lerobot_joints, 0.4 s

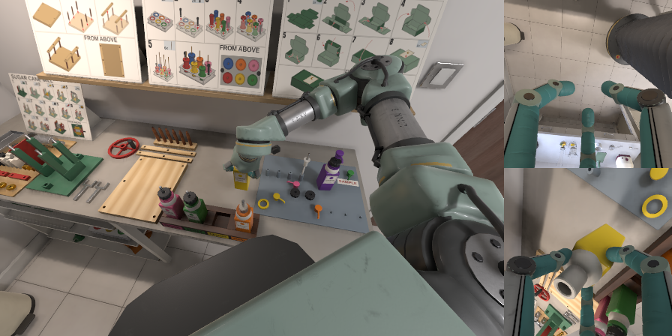R joints 95 41 -113 127 -154 90 106, 488 -185 200, 45 -5 -89, -70 60 -39, 53, tips 0 -30 146, 29 17 146, -35 19 146. L joints 14 130 14 103 -93 133 -117, 270 424 585, 0 0 -100, 5 -100 0, 40, tips 0 28 146, 24 -14 146, -24 -14 146. Torso joints 462. Head -25 50. Camera 95 -33 694, 58 -28 -77, -43 -90 0
{"right_j1.pos": 95.2, "right_j2.pos": 40.9, "right_j3.pos": -113.3, "right_j4.pos": 127.4, "right_j5.pos": -153.9, "right_j6.pos": 89.9, "right_j7.pos": 106.1, "right_grip.pos": 38, "right_thumb_x.pos": 0.0, "right_thumb_y.pos": -30.3, "right_thumb_z.pos": 145.7, "right_index_x.pos": 29.4, "right_index_y.pos": 17.5, "right_index_z.pos": 145.8, "right_middle_x.pos": -35.0, "right_middle_y.pos": 18.5, "right_middle_z.pos": 146.2, "left_j1.pos": 13.9, "left_j2.pos": 130.0, "left_j3.pos": 14.2, "left_j4.pos": 102.9, "left_j5.pos": -93.0, "left_j6.pos": 133.4, "left_j7.pos": -116.9, "left_grip.pos": 28, "left_thumb_x.pos": 0.0, "left_thumb_y.pos": 28.0, "left_thumb_z.pos": 146.4, "left_index_x.pos": 23.9, "left_index_y.pos": -14.0, "left_index_z.pos": 146.2, "left_middle_x.pos": -24.1, "left_middle_y.pos": -13.9, "left_middle_z.pos": 146.2, "t1.pos": 462.4, "pan.pos": -25.4, "tilt.pos": 50.0}

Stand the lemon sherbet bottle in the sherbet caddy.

{"right_j1.pos": 92.7, "right_j2.pos": 23.2, "right_j3.pos": -111.8, "right_j4.pos": 129.5, "right_j5.pos": -157.7, "right_j6.pos": 101.3, "right_j7.pos": 119.0, "right_grip.pos": 27, "right_thumb_x.pos": 0.0, "right_thumb_y.pos": -13.9, "right_thumb_z.pos": 139.6, "right_index_x.pos": 5.4, "right_index_y.pos": 8.7, "right_index_z.pos": 136.1, "right_middle_x.pos": -8.0, "right_middle_y.pos": 3.5, "right_middle_z.pos": 136.2, "left_j1.pos": 14.1, "left_j2.pos": 130.0, "left_j3.pos": 14.1, "left_j4.pos": 102.9, "left_j5.pos": -93.0, "left_j6.pos": 133.6, "left_j7.pos": -117.0, "left_grip.pos": 28, "left_thumb_x.pos": 0.0, "left_thumb_y.pos": 28.2, "left_thumb_z.pos": 146.4, "left_index_x.pos": 24.3, "left_index_y.pos": -14.1, "left_index_z.pos": 146.3, "left_middle_x.pos": -24.4, "left_middle_y.pos": -14.2, "left_middle_z.pos": 146.3, "t1.pos": 461.3, "pan.pos": -25.3, "tilt.pos": 50.0}
